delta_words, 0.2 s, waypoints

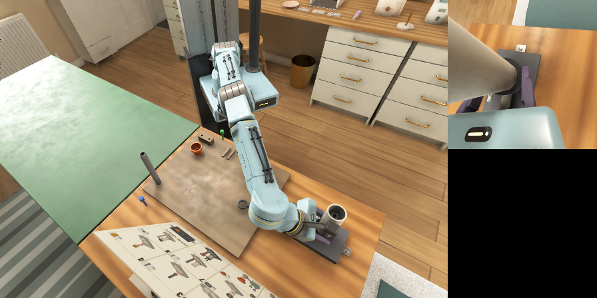R 211 640 205, 77 61 -21, -27 1 -96, 59. Camera 701, -6 77 63, 100 8 0

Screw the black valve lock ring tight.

R left 1 cw 3 close 10
